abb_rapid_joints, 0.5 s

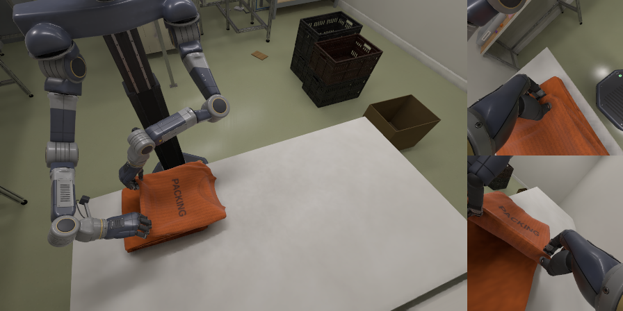R joints 38 47 -45 51 83 -86 -88, 551 -203 942, 4 25 -97, 14 96 25, 1, tips 16 45 122, 18 61 126, 5 59 126, -13 52 122, -28 54 110. L joints -5 53 -75 77 62 -68 -24, 354 -164 942, 2 15 -99, 14 98 15, 2, tips 16 -42 123, 16 -60 126, 4 -57 126, -13 -53 122, -28 -53 110. Torso joints 697. Base. Camera 941 -35 1748, -52 26 -81, 47 88 -1
T_ROB_R: MoveAbsJ [37.7,47.4,-44.7,51.4,82.6,-86.2,-88.3], vmax, fine, tool0;
T_ROB_R: g_MoveTo 0.8;
T_ROB_R: Set_thumb [16.3,44.5,121.7];
T_ROB_R: Set_index [18.1,61.1,125.9];
T_ROB_R: Set_middle [4.6,59.5,126.3];
T_ROB_R: Set_ring [-12.9,52.5,122.0];
T_ROB_R: Set_little [-28.0,54.1,109.5];
T_ROB_L: MoveAbsJ [-5.1,53.4,-75.3,76.8,62.3,-67.6,-24.2], vmax, fine, tool0;
T_ROB_L: g_MoveTo 2.1;
T_ROB_L: Set_thumb [16.4,-41.6,122.9];
T_ROB_L: Set_index [15.8,-60.2,126.0];
T_ROB_L: Set_middle [3.5,-57.4,125.6];
T_ROB_L: Set_ring [-12.9,-52.5,121.8];
T_ROB_L: Set_little [-27.5,-52.8,109.6];
Set_torso [696.7];
Set_base [0.0,0.0,0.0];

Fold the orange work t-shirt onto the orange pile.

T_ROB_R: MoveAbsJ [38.5,47.6,-43.3,44.5,83.9,-87.4,-95.5], vmax, fine, tool0;
T_ROB_R: g_MoveTo 0.0;
T_ROB_R: Set_thumb [19.8,71.1,106.7];
T_ROB_R: Set_index [19.6,38.8,116.8];
T_ROB_R: Set_middle [4.9,47.3,120.6];
T_ROB_R: Set_ring [-12.8,52.3,122.0];
T_ROB_R: Set_little [-27.9,54.0,109.5];
T_ROB_L: MoveAbsJ [-11.2,53.3,-74.7,70.1,61.3,-64.5,-24.4], vmax, fine, tool0;
T_ROB_L: g_MoveTo 0.0;
T_ROB_L: Set_thumb [19.8,-72.6,105.9];
T_ROB_L: Set_index [19.8,-36.6,116.4];
T_ROB_L: Set_middle [4.5,-47.0,120.8];
T_ROB_L: Set_ring [-12.4,-52.0,121.3];
T_ROB_L: Set_little [-27.4,-52.8,109.6];
Set_base [0.0,0.1,0.0];
